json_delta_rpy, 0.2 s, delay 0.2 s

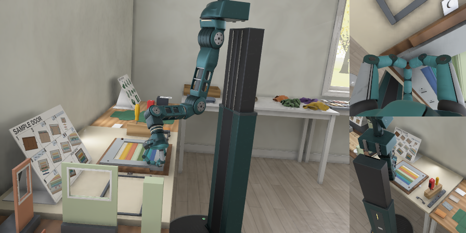R 378 186 824, 1 1 -100, 17 -99 -1, 8, tips 0 -12 131, 11 6 131, -11 6 131. Base. Camera 731 1417 1379, -32 -92 -24, -95 31 7

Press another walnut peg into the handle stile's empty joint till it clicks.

{"arm": {"position": {"x": 0.1, "y": -0.1, "z": 5.1}, "grip": 0.09, "thumb": {"thumb_x": 0.0, "thumb_y": -1.1, "thumb_z": 0.6}, "index": {"index_x": 1.1, "index_y": 0.0, "index_z": 0.9}, "middle": {"middle_x": -0.6, "middle_y": 0.4, "middle_z": 1.1}}}
